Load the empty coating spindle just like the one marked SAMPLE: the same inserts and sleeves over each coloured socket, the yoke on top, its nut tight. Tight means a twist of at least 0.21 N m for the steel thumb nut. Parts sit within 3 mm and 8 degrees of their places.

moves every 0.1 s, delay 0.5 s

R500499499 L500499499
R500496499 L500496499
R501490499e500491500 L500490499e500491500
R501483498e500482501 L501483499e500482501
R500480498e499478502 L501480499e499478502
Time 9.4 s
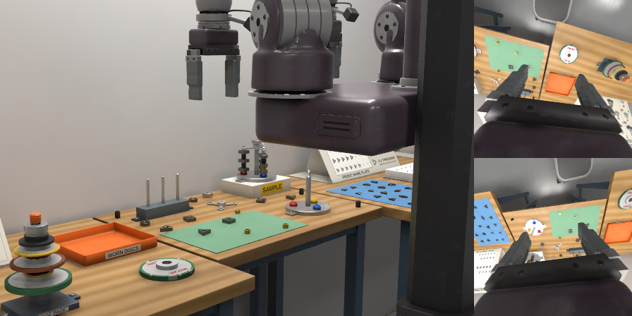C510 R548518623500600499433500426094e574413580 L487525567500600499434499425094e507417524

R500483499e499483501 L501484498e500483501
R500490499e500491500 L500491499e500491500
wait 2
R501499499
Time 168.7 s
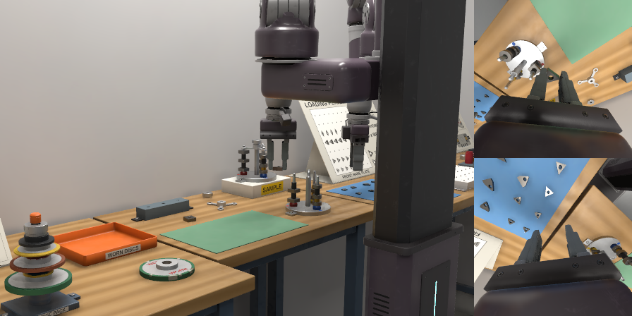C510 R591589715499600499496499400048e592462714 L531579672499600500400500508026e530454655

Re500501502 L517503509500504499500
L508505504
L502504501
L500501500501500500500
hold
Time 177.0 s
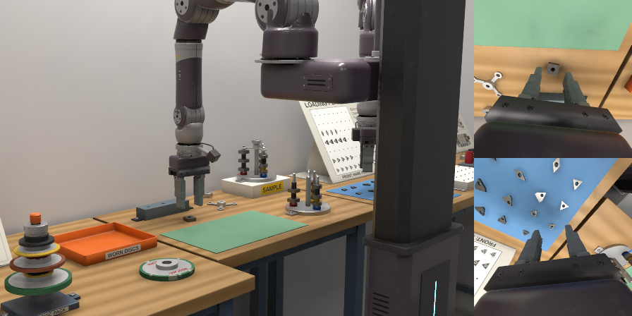C510 R597591720499600500494500400048e597464716 L469601647500600500419500441043e475474641

L500508499
L500504498
hold
L500500499500500500500
hold
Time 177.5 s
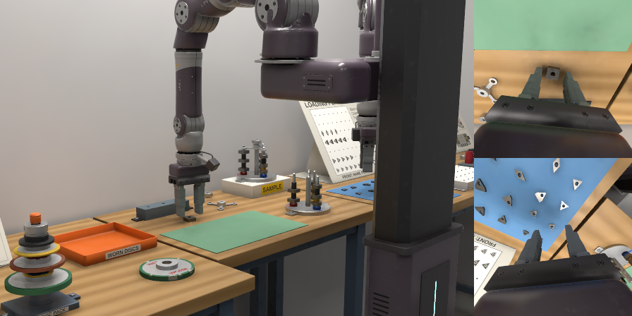C510 R597591720499600500494500400048e597464716 L469608647500600500418500443043e475482641

L500499499500500500460
L500499499500500500460
L500499499500500500475
hold
L501496498
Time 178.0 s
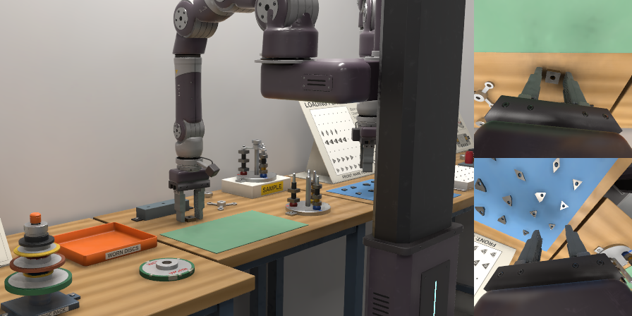C510 R597591720499600500494500400048e597464716 L469610647500600500418500443043e475483641

L502491499
L508484502500499500500
L519478507
L531476512500498500500
L539475515500497500500
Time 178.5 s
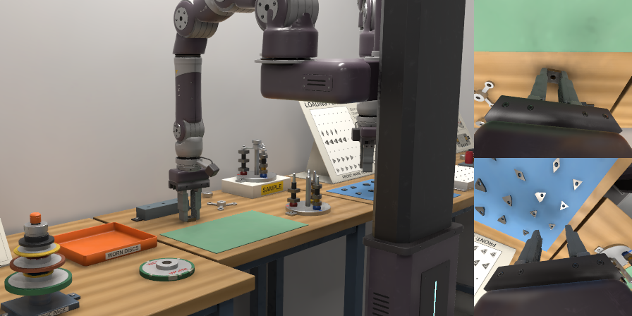C510 R597591720499600500494500400048e597464716 L469610647500600500418500443025e475482641

L543476517500497500500
L544477518500497500500
L544477518500497499500
L544477518500496499500
L544478519500496499500
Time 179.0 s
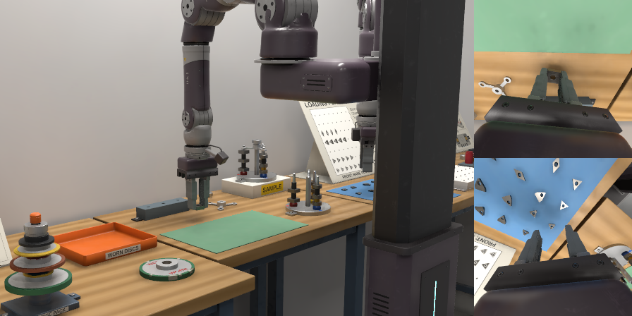C510 R597591720500600500494500400048e597464716 L478600652500600500419500441025e485472647

L544478521500497499500
L545479521500497499500e541483503
L545479521500497500500e541484499
L544480520500497500500
L543482519500497500500
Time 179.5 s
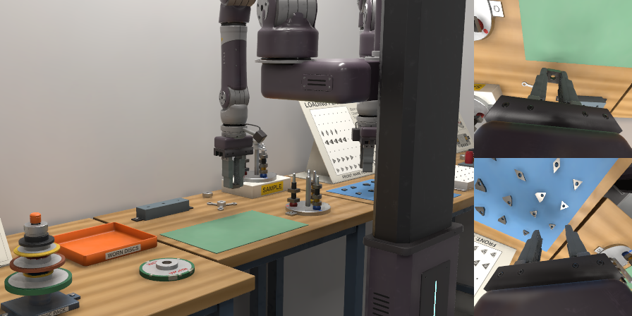C510 R597591720499600500494500400048e597464716 L502588661500600500423500436025e506460654

L539487515500497499500
L531493512
L521499508501499499500
L510505503
L503505501
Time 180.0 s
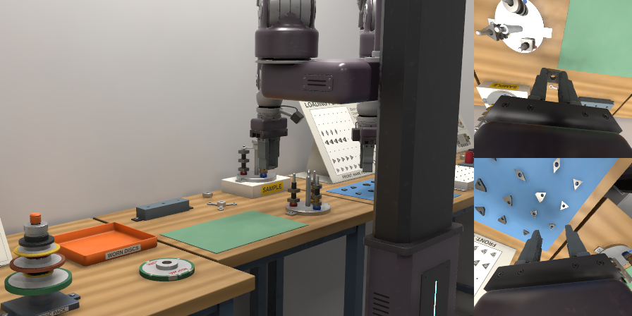C510 R597591720499600500494500400048e597464716 L524578671499600500427499432025e527452655

hold
hold
L500499498
hold
hold
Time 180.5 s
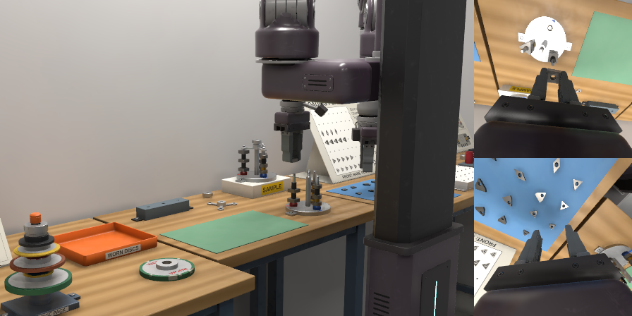C510 R597591720499600500494500400048e597464716 L536577676500600500429500430025e534453655

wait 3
L502502497
L503506496500499500500
L503510496
L503512496
L502511497
L501507497
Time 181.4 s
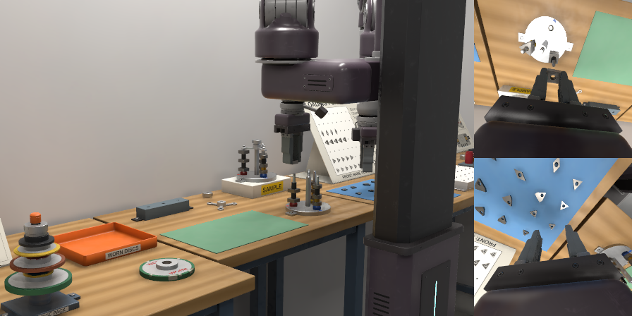C510 R597591720499600500494500400048e597464716 L536578676500600500429500430025e534454655

L501506498
L500507498
L500504499
hold
L500499499
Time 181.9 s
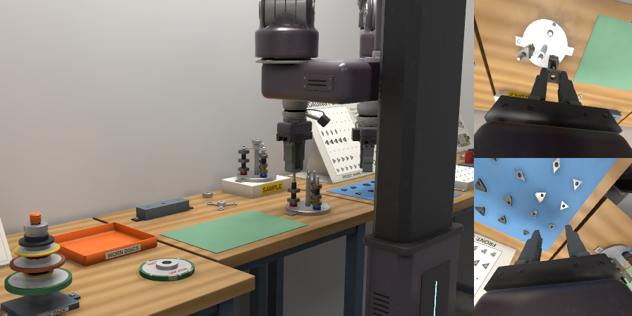C510 R597591720499600500494500400048e597464716 L538583675500600500429500429025e535459656

hold
L500500498
L500505498
L500511499
L500511499
L500507499
hold
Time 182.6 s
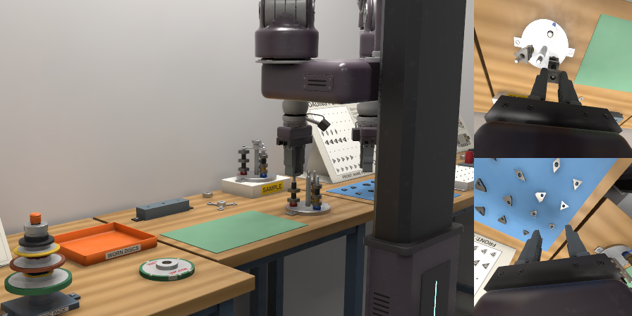C510 R597591720499600500494500400048e597464716 L538586675500600500429500429025e535461657

hold
L500500499500500500510
hold
hold
hold
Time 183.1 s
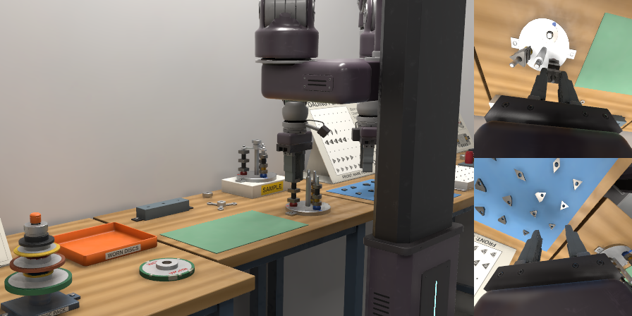C510 R597591720499600500494500400048e597464716 L538590675500600500429500429025e536465658

L500498498
L500493498
L500486499
L497479499
L492476500500499500506
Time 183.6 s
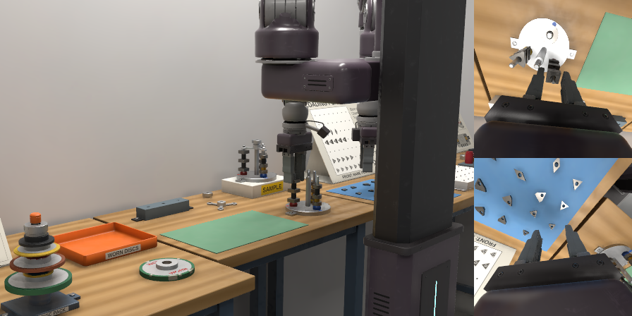C510 R597591720499600500494500400048e597464716 L538590675500600500429500429035e536465658

L478482503500497500500
L463492506500495500500
L453504507500494500500
L449511508500494500500
L448516509500493500500
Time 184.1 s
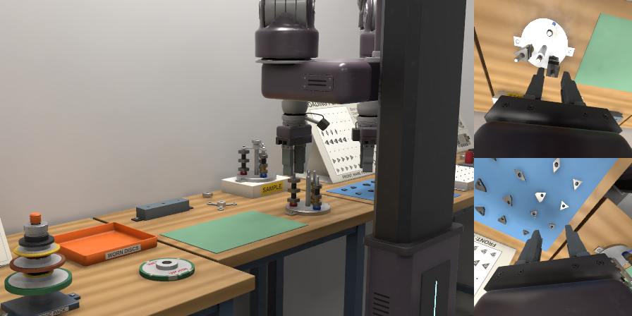C510 R597591720499600500494500400048e597464716 L536583675500600500429500429041e534458656

L448518508500493501500
L449520508500493501500
L452521507500494501500
L460521506501495501500
L469519504501496501500
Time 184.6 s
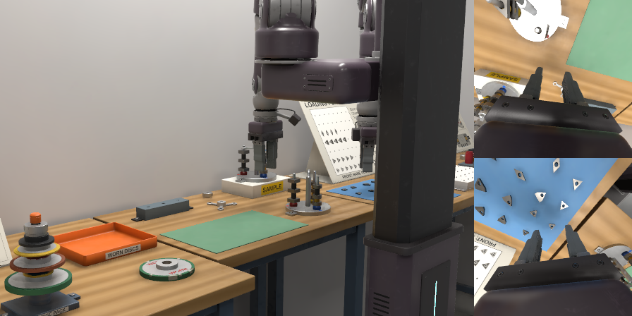C510 R597591720499600500494500400048e597464716 L513585680501600500437501422041e516461657

L482516502
L493512500
L499507499
hold
hold
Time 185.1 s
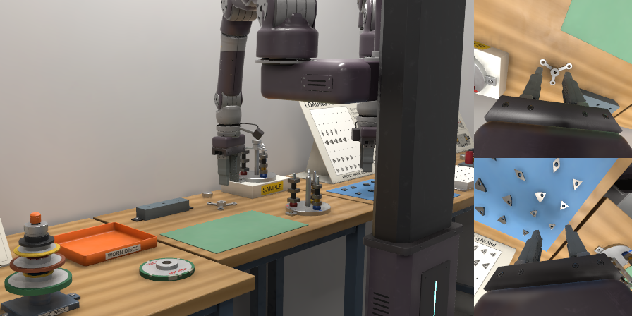C510 R597591720499600500494500400048e597464716 L491595684501600500445500416041e500474657

hold
hold
hold
hold
L500506498
L499514498
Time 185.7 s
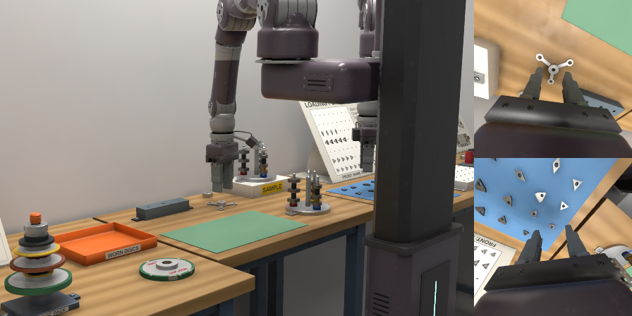C510 R597591720499600500494500400048e597464716 L489599684500600500446500416041e499478657

L498519499
L498518499
L499514499
L500508499
L500503499
L500501499
L500500499
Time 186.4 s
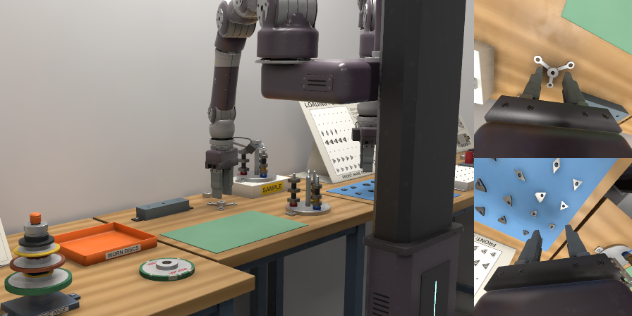C510 R597591720499600500494500400048e597464716 L489605684500600500446500416041e499485657

hold
L500499498500499500460
hold
hold
L500499499
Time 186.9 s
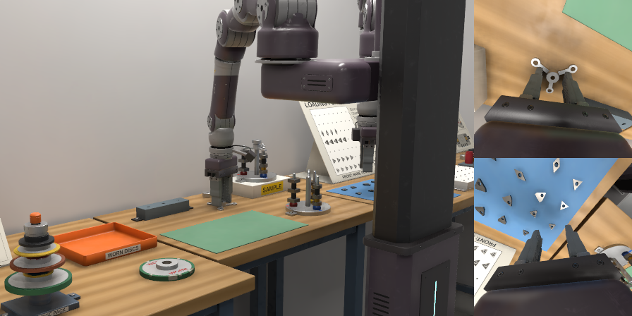C510 R597591720499600500494500400048e597464716 L488609684500600500446500416041e499488657

L500498499
L501493499
L503487498500499500500
L513479496500496500500
L524472495500493500500
L534468494500491500500
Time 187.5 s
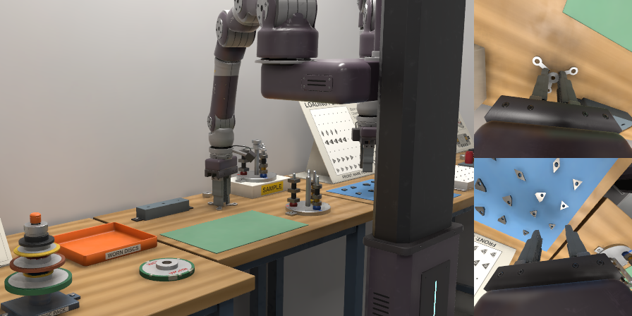C510 R597591720499600500494500400048e597464716 L488609684500600500447500415021e499488657

L539467493500489499500
L541467492499488499500
L542468491499487499500
L543470492499487499500
L544471491500487499500
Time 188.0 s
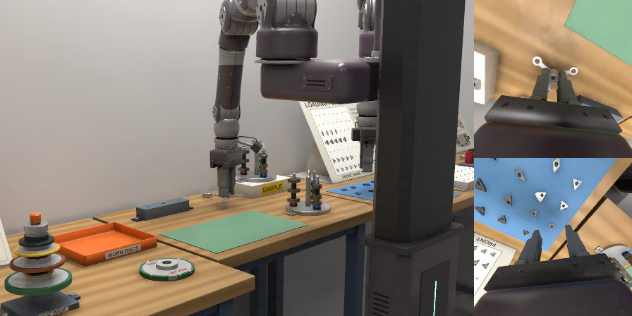C510 R597591720500600500494500400048e597464716 L495599683500600501453500412021e505475658

L545472491500487499500
L545473491499487499500
L545478492499488499500
L544483492500490499500
L538493493500492499500
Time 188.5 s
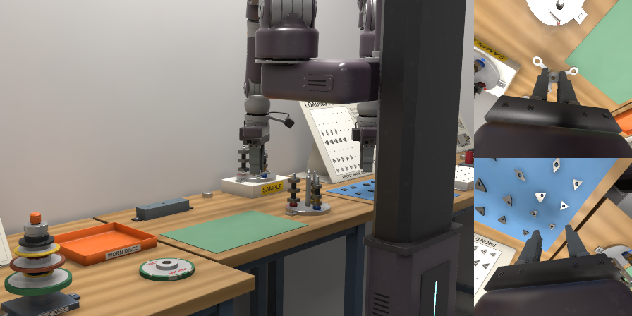C510 R597591720499600500494500400048e597464716 L517583680500600500474500404021e521458656

L529502494500494499500
L516508496500496500500
L506508498500498500500
L501506499
L500502499
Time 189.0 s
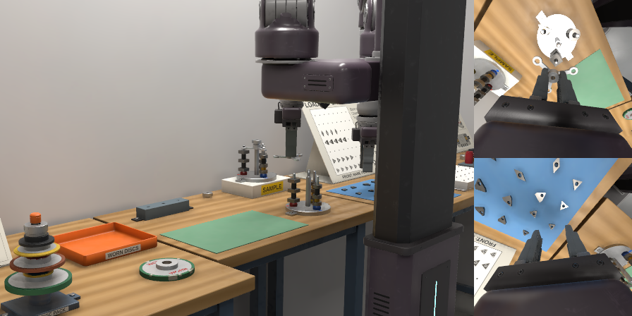C510 R597591720499600500494500400048e597464716 L540572676500600501494501400021e537448652

hold
hold
hold
hold
hold
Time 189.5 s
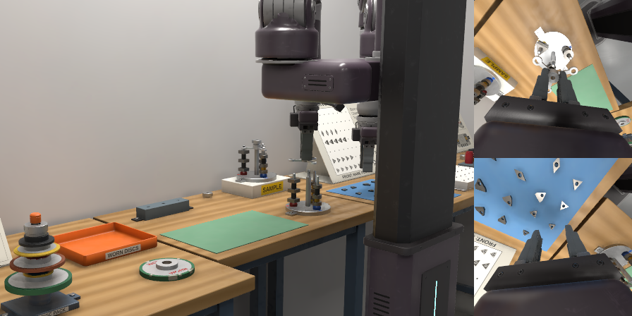C510 R597591720499600500494500400048e597464716 L546575675500600500499500400021e541452652

L502501499500497500500
L504504499500494500500
L504508499500494500500
L503511498500495499500
L503509498501496499500
L502506499501497500500
L501506499
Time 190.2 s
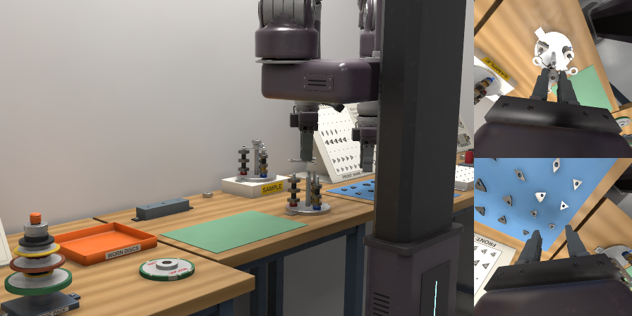C510 R597591720499600500494500400048e597464716 L546576675500600500502500400021e541452653

L500507498
hold
hold
L500499499
hold
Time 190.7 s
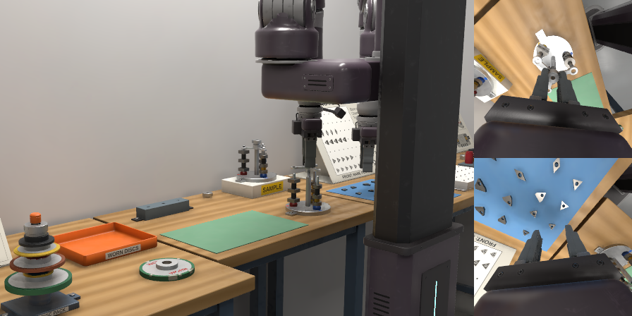C510 R597591720499600500494500400048e597464716 L548580675500600500510500400021e543457654

hold
L500501499
L500502499
L500505499
L500508499
L500508498
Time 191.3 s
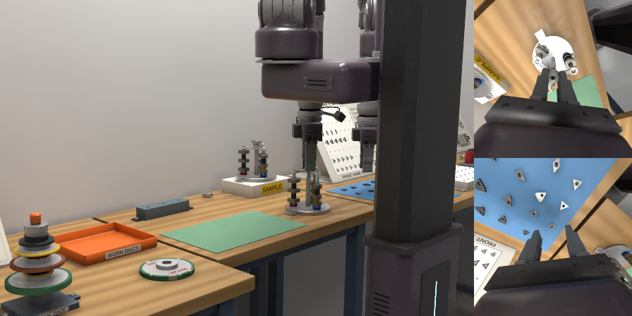C510 R597591720499600500494500400048e597464716 L548582675500600500510500400021e543458654

L500504498
hold
hold
L500500499500500500511
R500499499500500499500
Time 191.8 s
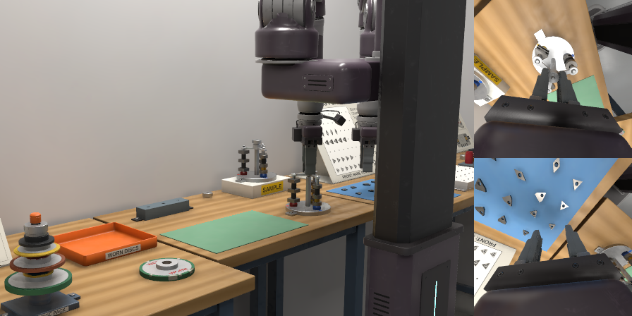C510 R597591720499600500494500400048e597464716 L548585675500600500510500400021e543461655

hold
L499498498
L499492498
R499499498 L499486498500501500500
R494499497 L495481494500504500500
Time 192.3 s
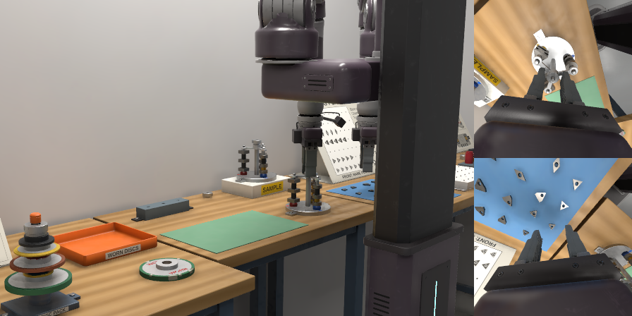C510 R597591720500600500494500400048e596464715 L548586675500600500510500400032e543462655

R486499495 L489480488500508500507
R473498492 L479484479500512500500
R461498488 L471490472500516500500
R453498485 L467496470500518501500
R449499484500500501500 L468500470499519501500
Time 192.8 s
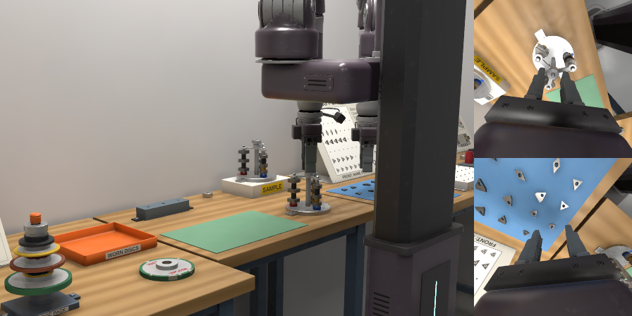C510 R596591720500600500494500400048e595464715 L547581674500600500507500400032e542457654

R448499484 L470502470499519500500
R447499486 L471503472500519500500
R447499487 L471504473500519501500
R447500488e456501484 L470505472500519501500
R447500490 L470505470500519501500
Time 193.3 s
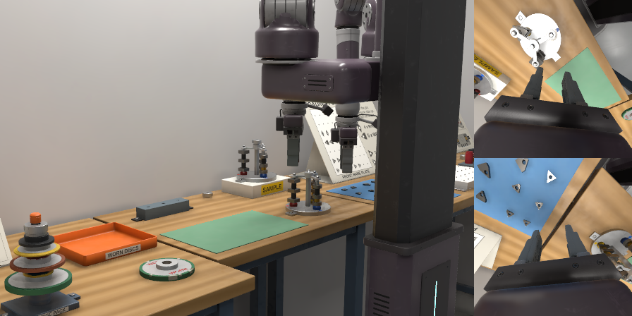C510 R575590714501600500494500400048e575463712 L533577661500600500479500402039e532450651

R446500492 L469506470499518501500
R446500493 L470505472499516501500
R445500495 L474504474500514501500
R444500497 L481502481500510501500
R445501497 L488501487500505502500
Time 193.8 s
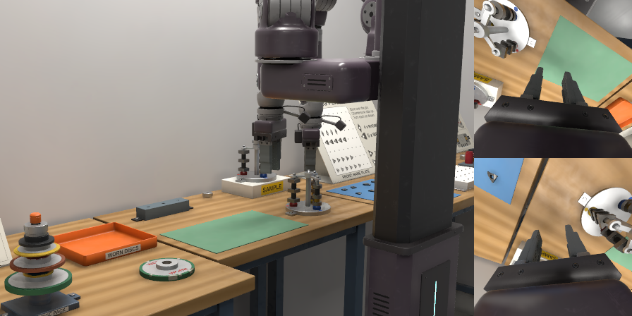C510 R548591708501600500494500400048e551464703 L517579647501600501446501416039e517452649

R446502498 L495500494500502501500
R446502501 Le494502514
R446503503
R447504506
R448506508 Le498501510
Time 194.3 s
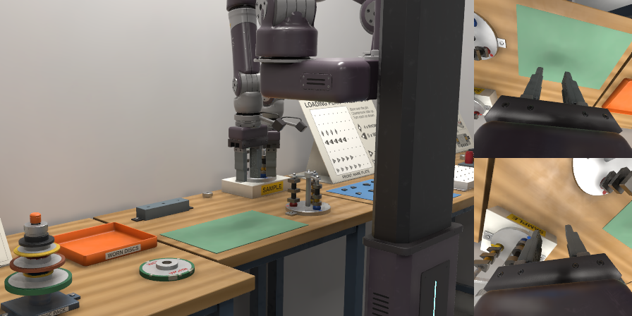C510 R519592706501600500494500400048e535468693 L506581636501600500429501429039e503454645

R451507510 Le497502510
R461510511
R472511511
R485511508 L501499499
R495510503
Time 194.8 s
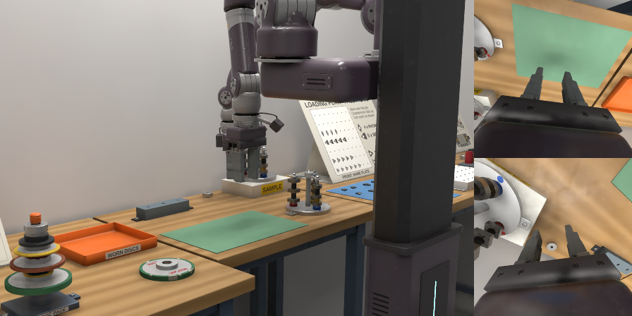C510 R491594708501600500494500400048e526480688 L505581636501600500429500429039e502454646

hold
R500501500
hold
hold
R501499500
